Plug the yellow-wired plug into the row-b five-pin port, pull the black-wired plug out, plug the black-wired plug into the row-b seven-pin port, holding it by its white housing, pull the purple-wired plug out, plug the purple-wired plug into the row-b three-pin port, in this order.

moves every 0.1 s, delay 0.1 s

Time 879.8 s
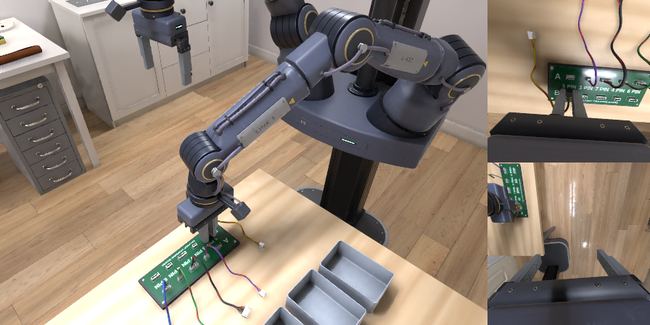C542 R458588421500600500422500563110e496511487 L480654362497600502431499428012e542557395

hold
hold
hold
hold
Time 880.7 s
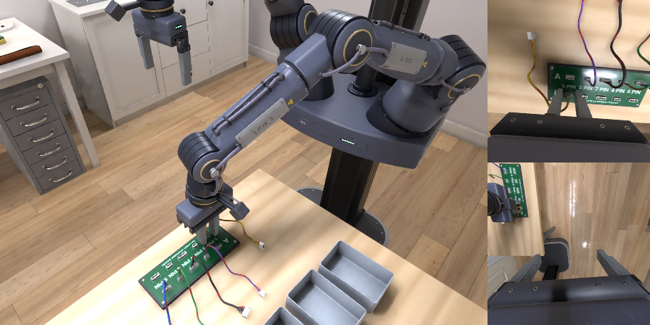C542 R458588421500600500422500562110e497511487 L480654362498600502431500428023e542558395

hold
hold
hold
R501499500500500500492 L501488501
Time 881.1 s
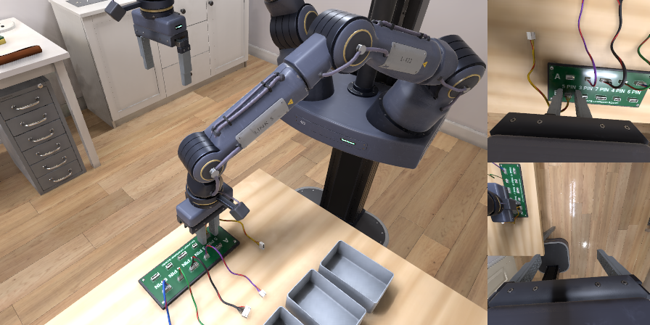C542 R458588421500600500422500562110e497511487 L480654362498600502431500428023e542558395

L502474501
L502461500
R502499501 L506456499
R502499500500500500492 L517457497
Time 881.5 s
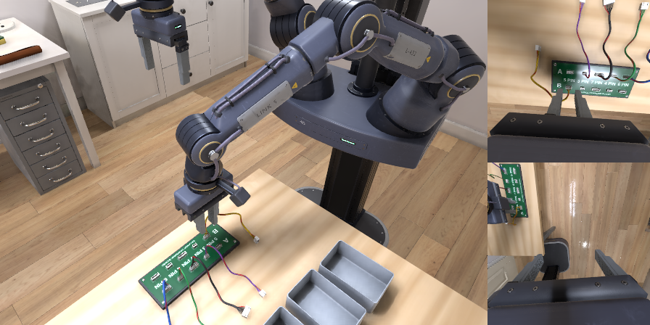C542 R458588421501600500422500562102e496511487 L480642362498600502431500428023e544552396

R502500498500499501500 L530465495
R504504490500494501492 L541475492
R507510479500488500500 L548483491
R509516468500483500492 L549489492500500499500
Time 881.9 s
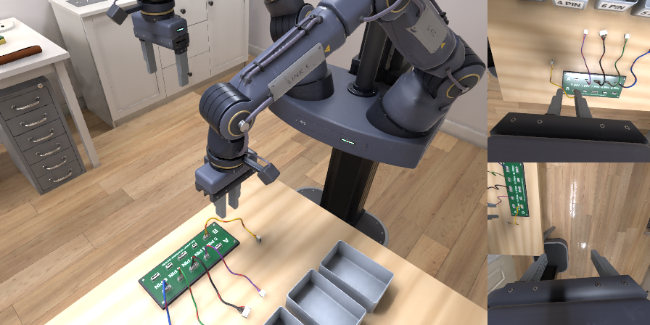C542 R458589418500600500418500558086e496511486 L494628359497600502431499428023e553536396

R510520460500478500500 L550490491499500499500
R511521457500476500492 L550490491
R512522455499475500500 L550490492500500499500
R512523454499474501492 L551489491
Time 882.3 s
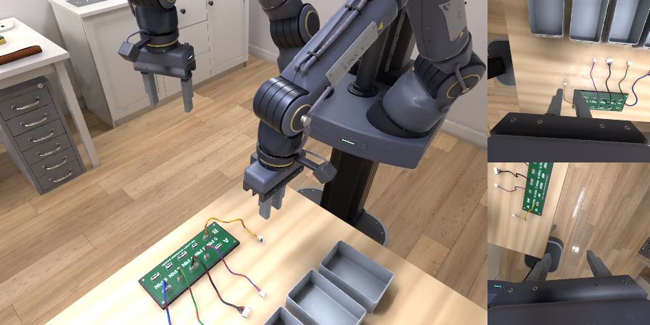C542 R462598401501600501404500528070e490517473 L515624355498600501431499428023e566524396

R512523453499474501500 L551489491499500499500
R511523454500474500492 L550490491499500499500
R512523454500474500500 L550490492
R511523455499475500492 L546490492500500499500
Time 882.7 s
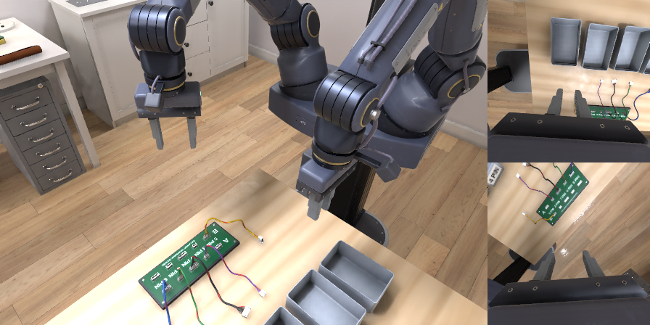C542 R466608380501600501401501490054e485527456 L536620351499600500431499428023e580515395

R512523454499474500500 L542490493
R511523454499475501492 L532493495500500499500
R511526454499475501500 L524495496
R509529460499478500492 L512497499
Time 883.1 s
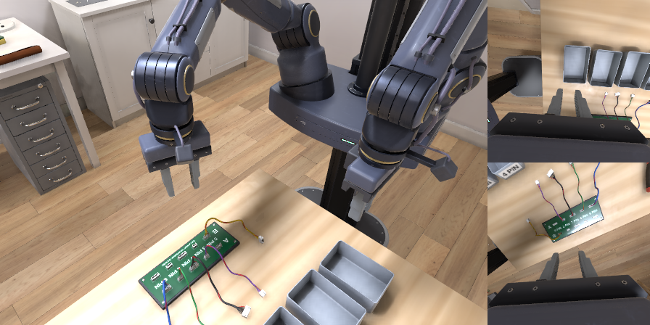C542 R471619360500600500412500453038e486542438 L552617348499600500430500428023e592510395

R508533467500481500500
R506531476499486501497
R504529483499490501500
R502520489499493500500
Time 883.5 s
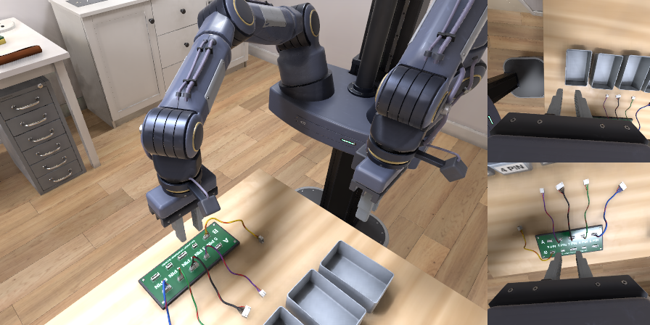C542 R474632347500600500426500432027e491559423 L554616348500600500431500428023e594510396

R502514493500495500500
R501507497
hold
hold
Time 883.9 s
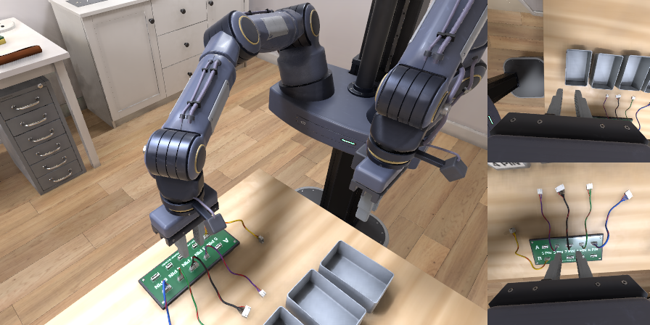C542 R475638344500600501431501428027e494567419 L554616348500600500431500428023e594510396

hold
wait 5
R501498503
hold
hold
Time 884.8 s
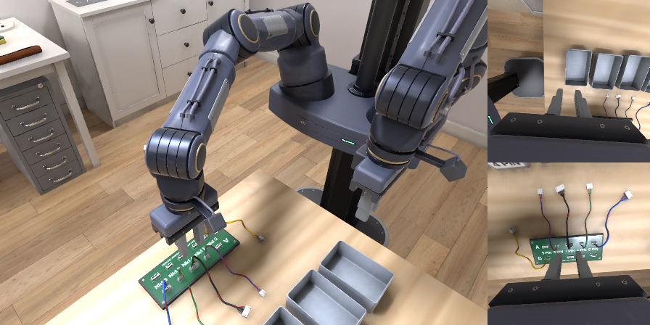C542 R475638344500600500431500428027e494566419 L554616348500600500431500428023e594510396

hold
R500511501
R500522501
R500529502
